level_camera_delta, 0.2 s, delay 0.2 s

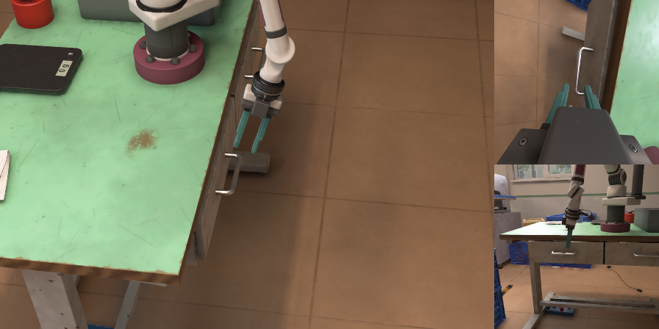R -48 1232 1347, -32 93 -16, -94 -31 13, 30. Camera 1965, -3 69 72, 100 4 0

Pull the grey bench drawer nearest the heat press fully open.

R498503499499501500500
